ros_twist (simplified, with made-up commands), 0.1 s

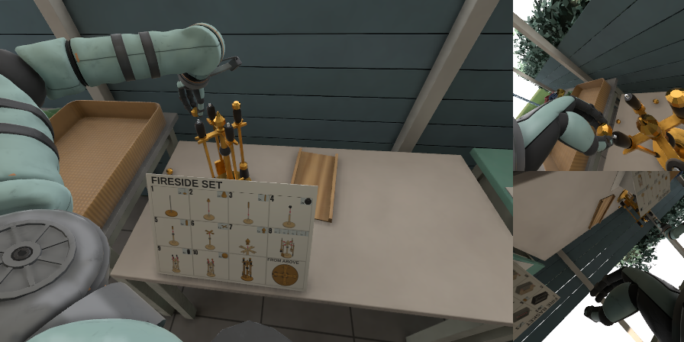R 460 -438 317, 97 -26 -2, 26 96 -5, 16, tips 13 25 105, 20 54 105, 6 53 105. L 463 469 358, 0 1 -100, -20 -98 -1, 17, tips 13 -24 104, 20 -53 105, 6 -54 106. Base. Head 32 44. Camera 101 43 701, 56 38 -73, 53 -85 -4

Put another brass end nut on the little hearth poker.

right_twist: {linear: {x: 0.000, y: 0.000, z: 0.000}, angular: {x: 0.00, y: 0.00, z: 0.00}}
right_gripper: {position: 0.016}
right_thumb: {thumb_x: 0.000, thumb_y: 0.000, thumb_z: 0.000}
right_index: {index_x: 0.000, index_y: 0.000, index_z: 0.000}
right_middle: {middle_x: 0.000, middle_y: 0.000, middle_z: 0.000}
left_twist: {linear: {x: 0.002, y: 0.003, z: -0.006}, angular: {x: 0.00, y: 0.00, z: 0.00}}
left_gripper: {position: 0.002}
left_thumb: {thumb_x: 0.000, thumb_y: 0.000, thumb_z: 0.000}
left_index: {index_x: 0.000, index_y: 0.000, index_z: 0.000}
left_middle: {middle_x: 0.000, middle_y: 0.000, middle_z: 0.000}
cmd_vel: {linear: {x: 0.000, y: 0.000}, angular: {z: 0.00}}
head: {pan: 0.00, tilt: 0.00}
